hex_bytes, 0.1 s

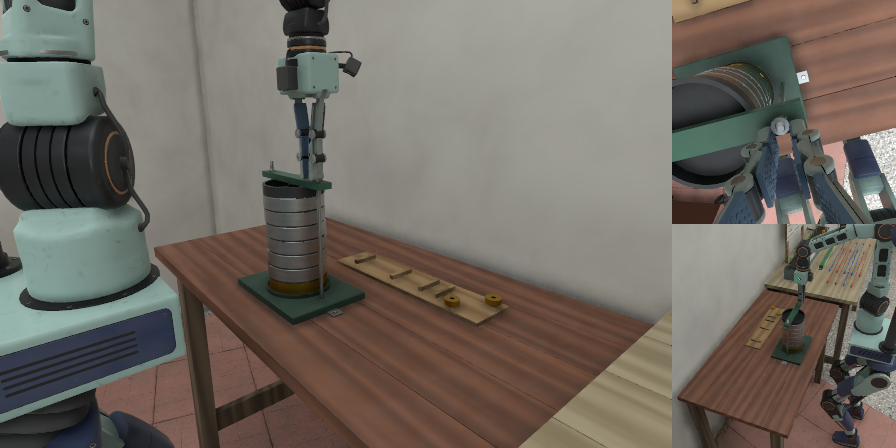R -45 103 728, 0 100 0, 60 0 -80, 14. Base. Camera 373, -1 27 96, 100 2 0

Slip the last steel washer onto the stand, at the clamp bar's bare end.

800800818800800800EA3800800800
